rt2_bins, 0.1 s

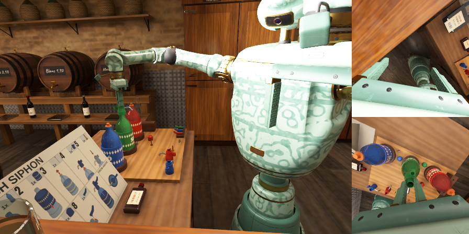R 469 -554 281, 0 0 -100, -7 -100 0, 19. L 464 282 409, 0 0 -100, 0 -100 0, 110. Base. Camera 775 401 531, -52 -79 -33, -83 56 -4

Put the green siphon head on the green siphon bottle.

0 129 129 128 128 128 128 255 128 128 128 128 128 128 0 128 128 128
